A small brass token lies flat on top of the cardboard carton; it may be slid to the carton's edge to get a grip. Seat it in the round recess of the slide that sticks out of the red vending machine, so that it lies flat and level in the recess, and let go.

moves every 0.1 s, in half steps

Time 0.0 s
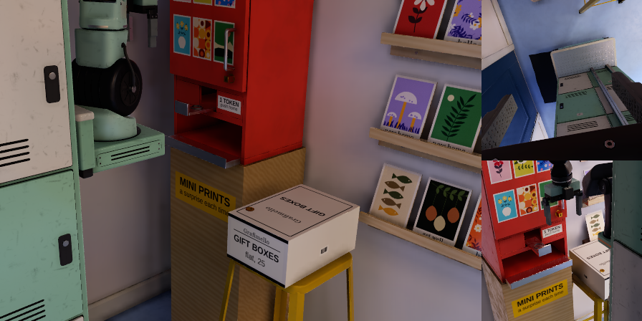C520 R436553625500600500570500429110e436466545

R498500500
R502504498
R508512495502500498494
R522526493504500496500
R535544490506500494486
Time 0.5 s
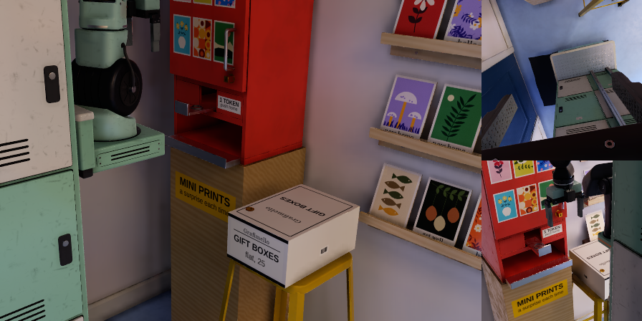C520 R439557625502600501570500429110e436466545

R549562483507500491500
R561576478511500489484
R568584475513500489500
R570586473511500487493
R570588473511500487500
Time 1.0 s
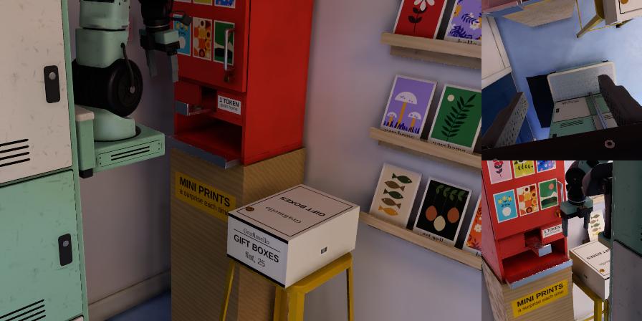C520 R456577619511599510570500429082e438466546

R570590475511500487493
R571588477513500487500
R569588479513500487493
R559576480511500489500
R541556485507500491500
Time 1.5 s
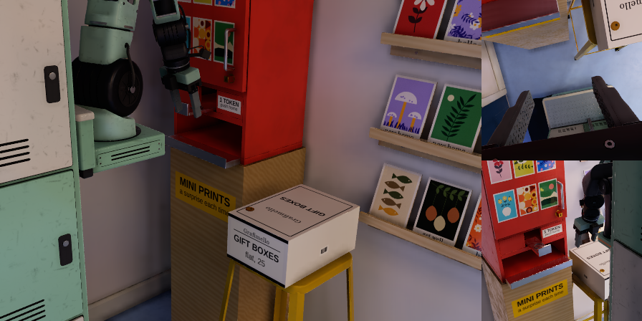C520 R472598614520596520570500429068e445469558

R531542490506500494500
R528538492506500494500
R529538490506502496493
R531540488506500496500
R537544485506500494500
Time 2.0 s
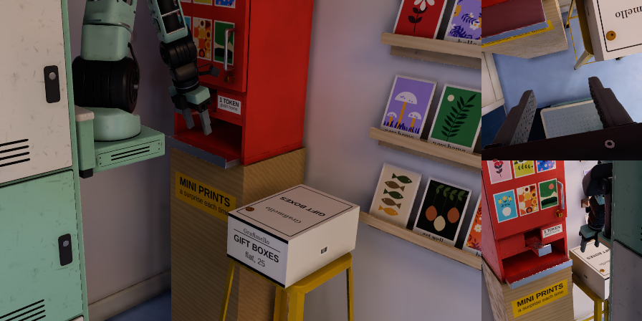C520 R480609611523594524570501429061e440474574

R541548487505500490500
R551556486507502489492
R563570482509500489500
R570582473511500487493
R572586469513500487500
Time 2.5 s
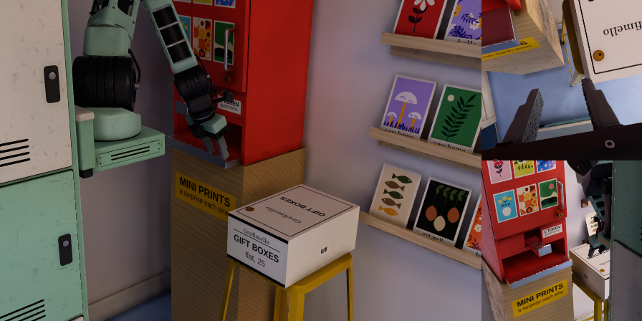C520 R494626607531590531570500429046e434496604

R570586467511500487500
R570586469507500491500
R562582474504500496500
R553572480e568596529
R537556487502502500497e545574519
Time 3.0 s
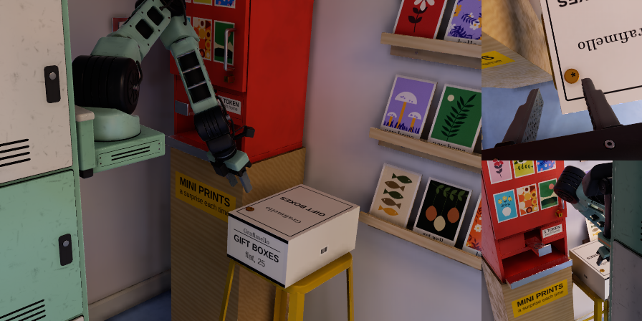C520 R510646601535587535571500429046e452528621

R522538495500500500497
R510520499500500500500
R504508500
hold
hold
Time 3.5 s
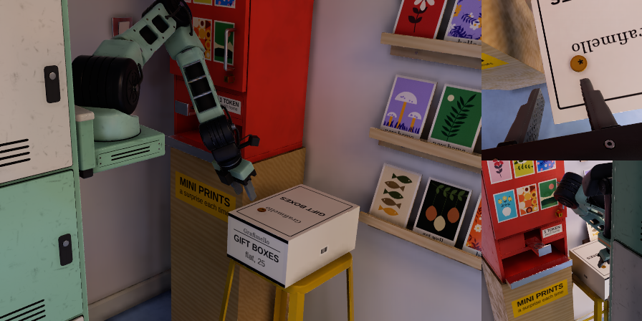C520 R512650601535587535570500429043e456534622

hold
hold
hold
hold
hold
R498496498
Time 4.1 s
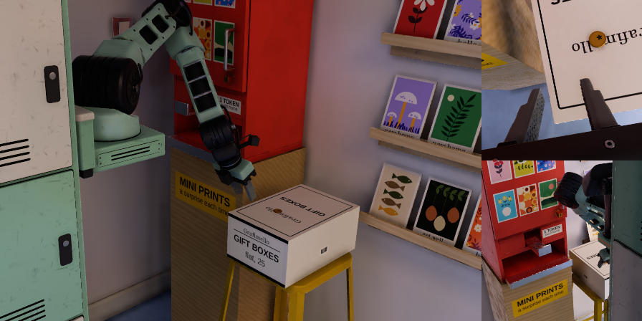C520 R512650601535587535570500429043e455534622

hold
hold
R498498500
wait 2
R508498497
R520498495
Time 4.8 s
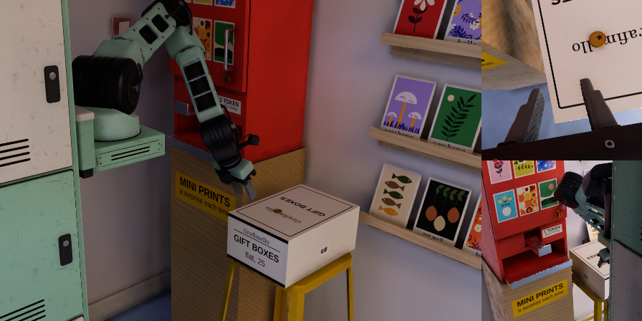C520 R513650601535587535570500429043e456534622

R539498489
R557498486
R569498483e553508486
R565498486e551510484
R549498489
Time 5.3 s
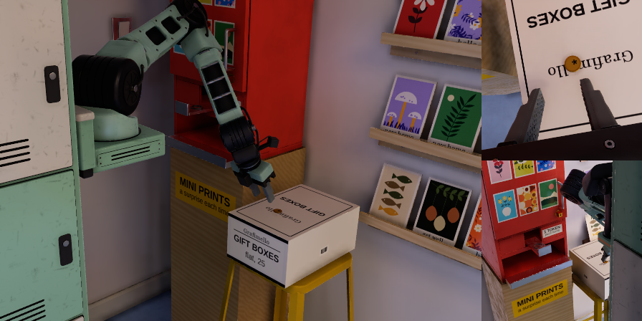C520 R526650598535587535570500429043e467535619

R534498492
R514498495
hold
hold
hold
R502506504
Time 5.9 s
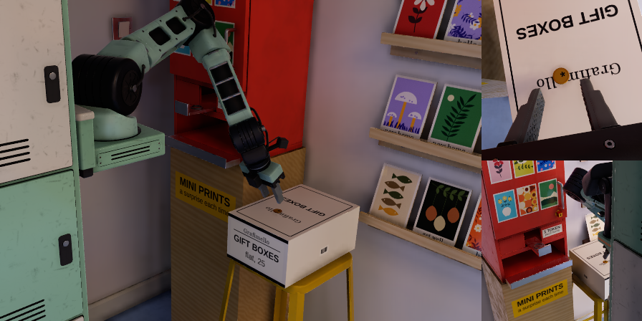C520 R531650597535587535570500429043e471535617

R507514510500500498496
R515526517
R519534521
R519536521502502500496
R515532517
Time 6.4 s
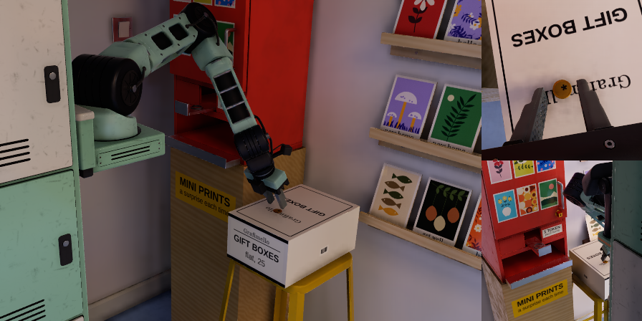C520 R535657601536586535570500429035e473541618

R509522511
R504516506
Re492514507
hold
R498500500500500498497
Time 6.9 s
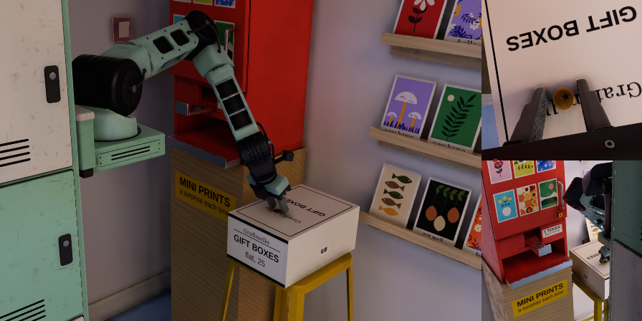C520 R536661603536586535570500428035e473545619

hold
R498500498500500500496
hold
R498500498500500500496
hold
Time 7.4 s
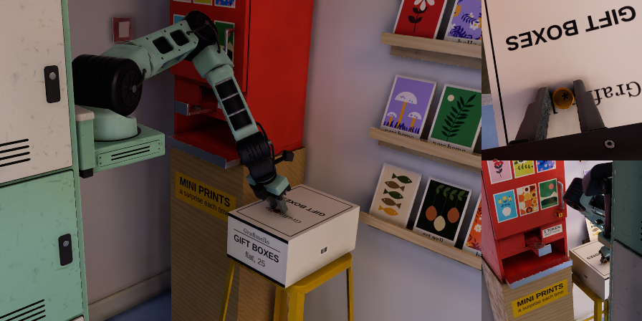C520 R536661602536586535570500428028e473545619

R498500500500500500496
hold
R500500500500500500496
hold
R500500500500500500496
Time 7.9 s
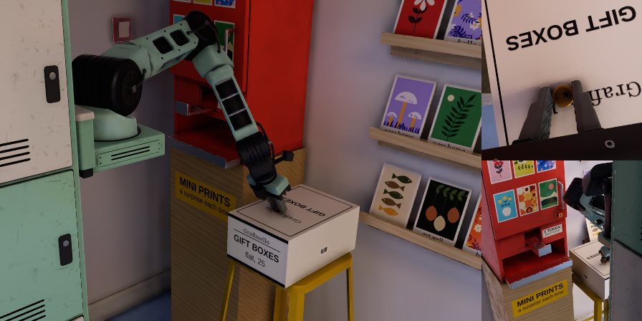C520 R536661602536586535570500428023e473545619

hold
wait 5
R498492502
R494478504
R485456511
R473438522
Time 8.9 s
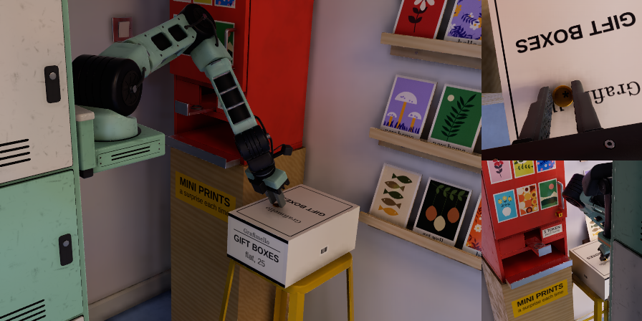C520 R535655604536586535570500428023e472541619

R456426535
R439420544e424410497
R427420547e411410494
R423422545e409412484
R421424546
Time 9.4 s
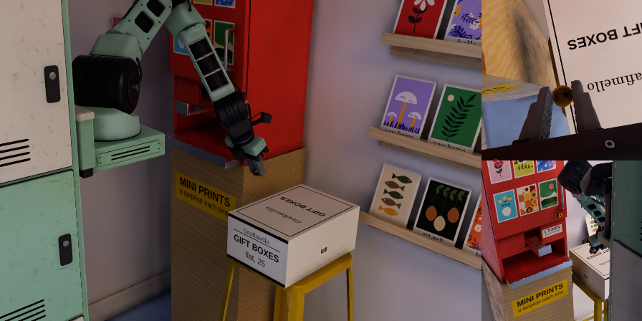C520 R519636615536586535570500428023e453520617

R419426544
R417426544
R417428540e418416445
R415430540e422420439
R413428542e429422429
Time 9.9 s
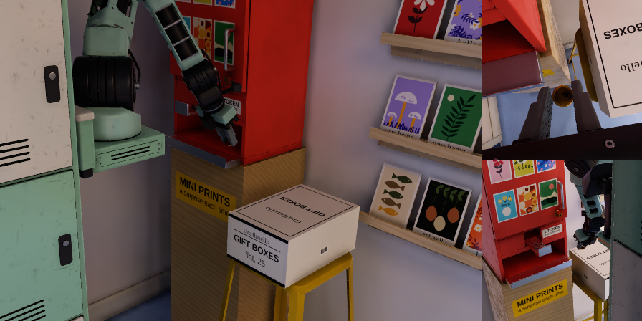C520 R498618625536586535570500428023e432498605

R415428542
R417430542
R417430546
R417430550
R422432557
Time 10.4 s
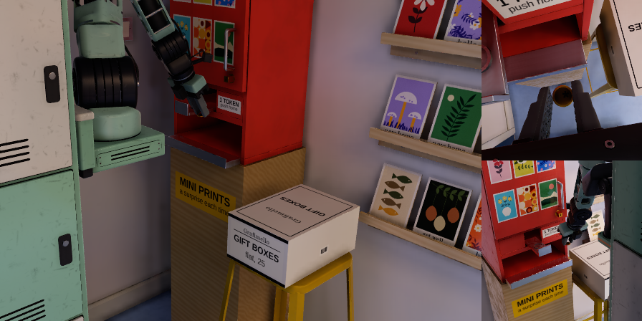C520 R477601637536586535570500428023e422481584

R428438567
R445448582
R462462595
R488482591
R507500578
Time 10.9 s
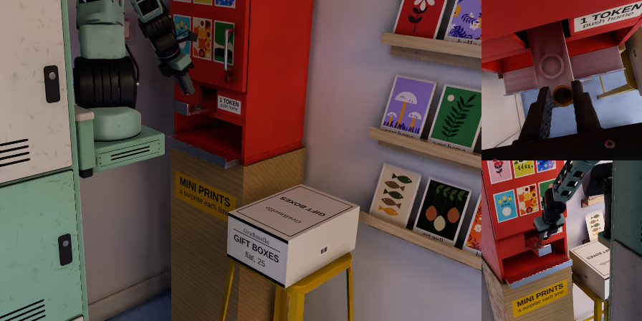C520 R468592658536586535570500428023e424479581

R518508555
R516510531
R509506513
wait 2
R498498498
hold
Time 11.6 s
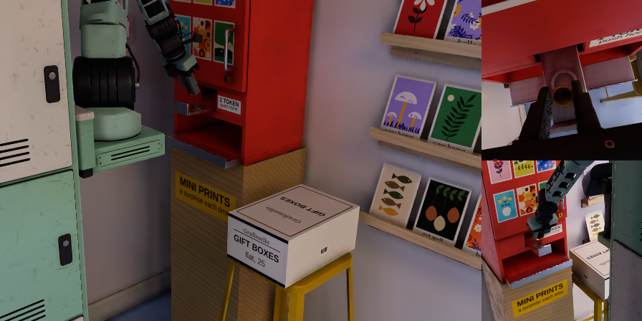C520 R471593664536586535570500428023e428482587

hold
hold
R498496498
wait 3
R502506500
R506516504
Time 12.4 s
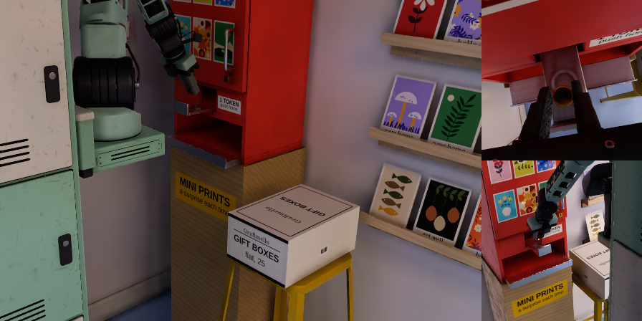C520 R471593664536586535570500428023e427482587

R511530509
R513538511498498500500
R511538509
R509528507
R504520504
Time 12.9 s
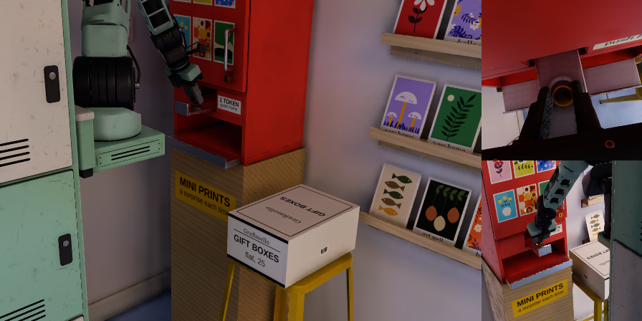C520 R474602666536587535570499429023e429487594

R502514502
hold
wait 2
R498498498500500500511
hold
hold
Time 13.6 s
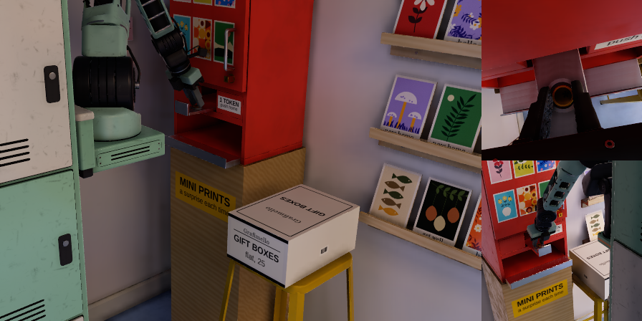C520 R474604666536587535570499429023e428489595

hold
hold
hold
R498498500500500500503
R498490498
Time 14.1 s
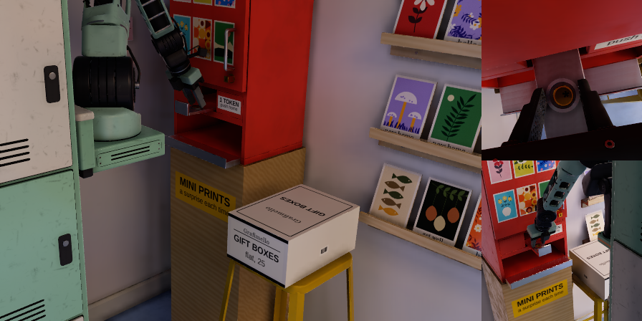C520 R474604666536587535570499429037e428489595

R496476494500500500516
R487458487
R479442479500500500527
R464430466
R455424457500500500522e489450421
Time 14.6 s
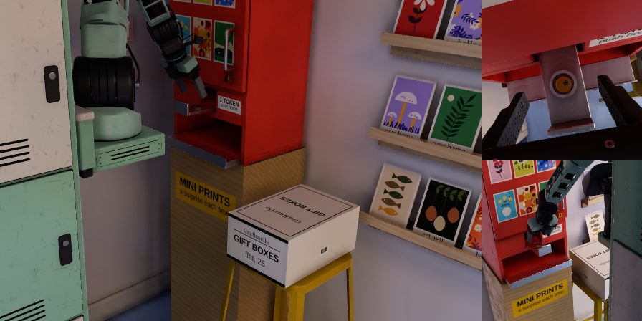C520 R470593663536587535570500429080e428481586

R449432453e491454420
R457442457500500500507
R468460468
R481474479
R491490491
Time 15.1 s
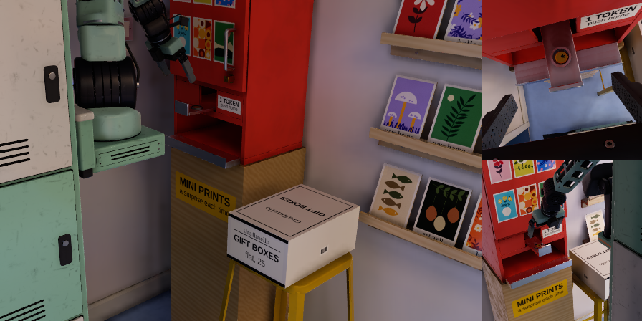C520 R461580654535587535571500429109e426473571

R496496496
hold
hold
hold
hold
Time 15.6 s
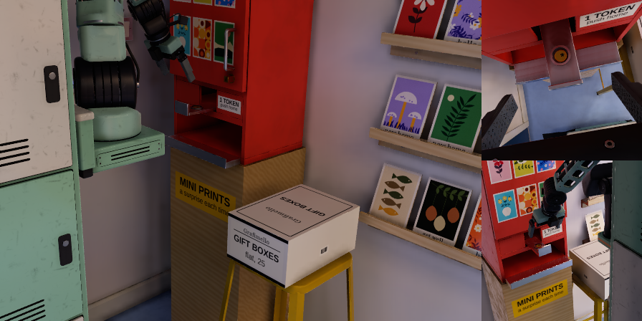C520 R461580653535587535571500429109e426473570

hold
hold
hold
hold
hold
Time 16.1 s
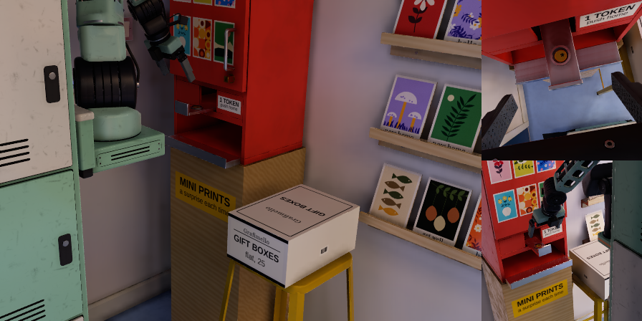C520 R461580653535587535571500429109e426473570

done
